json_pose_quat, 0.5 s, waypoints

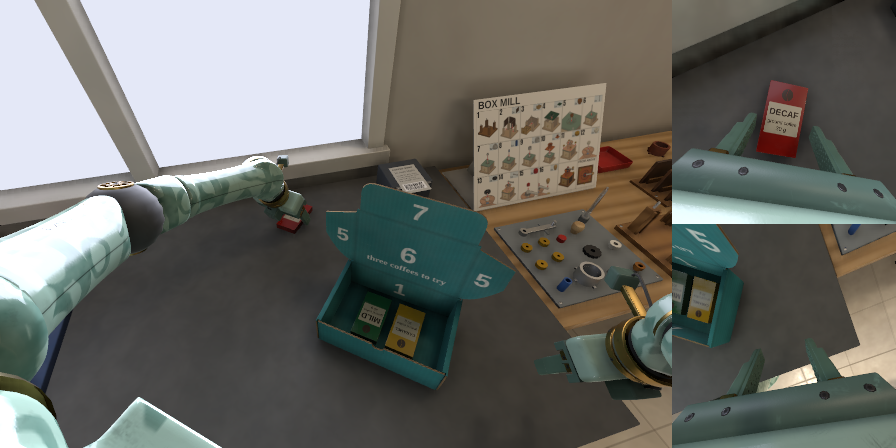R 431 -192 151, 24 12 -96, 50 -87 1, 57. L 639 394 29, 44 0 -90, -2 -100 -1, 74. Base. Head 25 46. Camera 127 34 630, 63 29 -72, 42 -91 0
{"right": {"position": [0.431, -0.192, 0.151], "rotation": [0.030, -0.958, -0.255, -0.131], "gripper": 0.057}, "left": {"position": [0.639, 0.394, 0.029], "rotation": [0.001, -0.975, 0.011, -0.224], "gripper": 0.074}, "base": [0.000, 0.000, 0.000], "head": [0.429, 0.801]}

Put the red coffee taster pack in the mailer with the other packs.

{"right": {"position": [0.432, -0.193, 0.151]}, "left": {"position": [0.641, 0.393, 0.025], "rotation": [0.002, -0.974, 0.009, -0.225], "gripper": 0.052}}
